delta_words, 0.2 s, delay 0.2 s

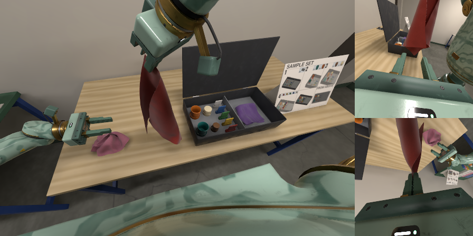R -60 154 258, -48 80 35, -59 0 -81, 2. L -259 378 232, 97 11 22, 22 0 -98, 40. Base. Head -14 55. Camera 606, 0 82 57, 100 0 0

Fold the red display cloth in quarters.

R left 1 up 1 near 3 cw 11 close 2 L right 4 up 5 away 4 tipleft 2 B500500500
